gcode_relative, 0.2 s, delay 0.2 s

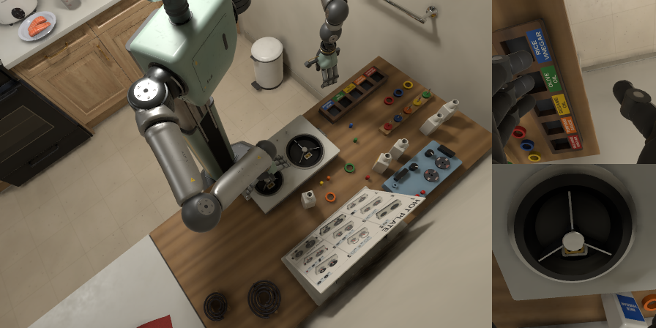R 365 -160 105, 0 5 -100, 39 92 4, 126, tips 0 -95 131, 23 101 129, 0 100 130, -23 102 129. L 393 344 185, 0 0 -100, -75 66 0, 73, tips 0 46 145, 23 -45 147, 0 -45 147, -23 -45 147. Base. Camera 615 -493 1204, -29 29 -91, 87 47 -13

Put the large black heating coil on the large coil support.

T1 G91 G1 X1.0 Y-4.8 Z2.2 A0.0 B0.0 C-0.5 S126.1
T1 M100 (thumb) 0.0 1.7 2.0
T1 M100 (index) 0.0 -2.5 1.9
T1 M100 (middle) 0.0 -2.5 1.9
T1 M100 (ring) 0.0 -2.9 2.3
T2 G91 G1 X0.0 Y0.0 Z0.0 A0.0 B0.0 C0.0 S74.3
